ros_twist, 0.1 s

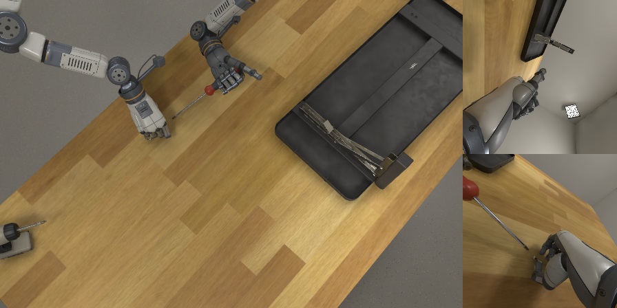R 444 98 7, -3 8 -100, 88 47 1, 8, tips 18 31 106, 18 64 108, 6 43 74, -10 40 66, -21 39 60. L 385 311 150, 77 5 64, -50 -58 64, 0, tips 66 -95 80, 22 -36 65, 5 -33 66, -12 -32 67, -28 -38 70. Camera 956 315 1205, -33 -2 -94, 4 100 -3

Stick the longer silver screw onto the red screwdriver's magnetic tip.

right_twist: {linear: {x: -0.001, y: -0.005, z: -0.001}, angular: {x: -0.11, y: -0.02, z: -0.02}}
right_gripper: {position: 0.008}
right_thumb: {thumb_x: 0.000, thumb_y: 0.000, thumb_z: 0.000}
right_index: {index_x: 0.000, index_y: 0.000, index_z: 0.000}
right_middle: {middle_x: 0.000, middle_y: 0.000, middle_z: 0.000}
right_ring: {ring_x: 0.000, ring_y: 0.000, ring_z: 0.000}
right_little: {little_x: 0.000, little_y: 0.000, little_z: 0.000}
left_twist: {linear: {x: -0.002, y: 0.008, z: -0.009}, angular: {x: 0.00, y: 0.00, z: 0.00}}
left_gripper: {position: 0.000}
left_thumb: {thumb_x: 0.000, thumb_y: 0.000, thumb_z: 0.000}
left_index: {index_x: 0.000, index_y: 0.000, index_z: 0.000}
left_middle: {middle_x: 0.000, middle_y: 0.000, middle_z: 0.000}
left_ring: {ring_x: 0.000, ring_y: 0.000, ring_z: 0.000}
left_little: {little_x: 0.000, little_y: 0.000, little_z: 0.000}
